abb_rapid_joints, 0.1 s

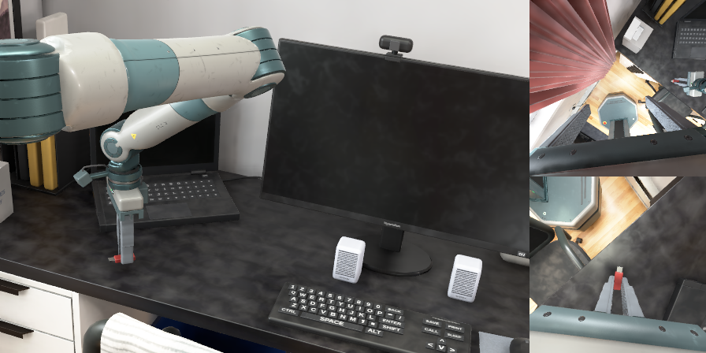R joints 80 69 -121 104 -106 53 -44, 466 -479 34, 0 0 -100, 100 -7 0, 17. L joints 123 6 -105 96 -58 77 -99, 517 -73 460, 0 0 -100, 0 -100 0, 128. Torso joints 774. Camera -749 -136 851, 79 -43 -44, -44 -89 7
T_ROB_R: MoveAbsJ [80.1,68.6,-120.8,103.8,-105.7,52.5,-44.3], vmax, fine, tool0;
T_ROB_R: g_MoveTo 16.8;
T_ROB_L: MoveAbsJ [122.6,6.2,-105.4,95.9,-58.1,77.1,-98.6], vmax, fine, tool0;
T_ROB_L: g_MoveTo 128.0;
Set_torso [774.5];

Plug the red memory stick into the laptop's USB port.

T_ROB_R: MoveAbsJ [80.7,68.8,-118.9,104.2,-104.5,54.8,-33.1], vmax, fine, tool0;
T_ROB_R: g_MoveTo 0.0;
